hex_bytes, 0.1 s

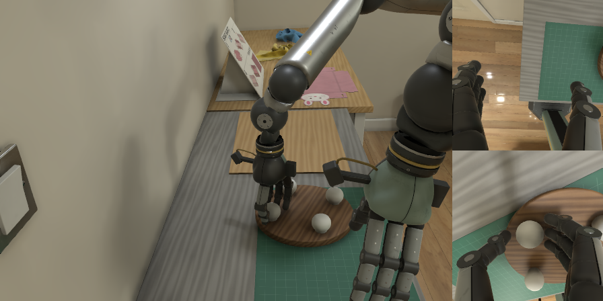R 64 569 808, 0 100 0, 46 1 89, 49, tips 0 -34 145, 23 32 147, 0 33 147, -23 33 147. L 160 396 442, -26 97 4, 11 -1 99, 126, tips 0 76 145, 23 -74 147, 0 -74 147, -23 -74 147. Base. Camera 617, -3 45 89, 100 7 0

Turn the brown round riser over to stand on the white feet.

7FE7FC7FE8008008009B7800800800800800800800800800800800800800800800800800800000800800800800800800800800800800800800800800800
